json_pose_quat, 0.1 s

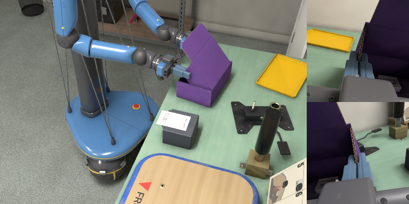R 534 -83 132, 100 8 -4, 8 -100 0, 6. L 518 130 133, 100 8 -4, 8 -100 0, 6. Base. Camera 1060 -1123 1049, -41 61 -68, 83 56 0
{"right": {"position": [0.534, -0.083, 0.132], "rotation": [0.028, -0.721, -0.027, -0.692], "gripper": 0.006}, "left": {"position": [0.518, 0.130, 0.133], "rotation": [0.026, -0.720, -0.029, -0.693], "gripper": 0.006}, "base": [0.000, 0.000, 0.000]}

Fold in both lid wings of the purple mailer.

{"right": {"position": [0.533, -0.083, 0.129], "rotation": [0.028, -0.717, -0.031, -0.696], "gripper": 0.018}, "left": {"position": [0.516, 0.131, 0.129], "rotation": [0.028, -0.719, -0.029, -0.694], "gripper": 0.000}}
